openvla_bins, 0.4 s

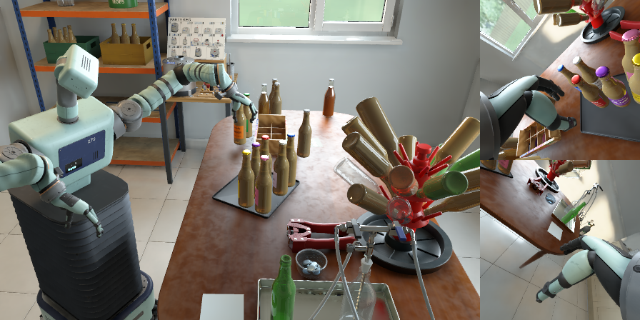R -418 183 1064, 0 87 49, 97 12 -23, 81, tips 13 -10 103, 18 89 104, 3 90 105. L 15 -154 1527, 0 87 50, -100 4 -7, 46, tips 13 -10 104, 20 -68 105, 5 -69 105. Base. Camera 899, 0 -87 -49

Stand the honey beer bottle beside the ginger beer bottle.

128 128 128 128 128 128 255 128 128 128 128 128 128 128 128 128 129 174 68 127 144 138 146 128 128 128 128 128 128 128 128 128 128 128 128
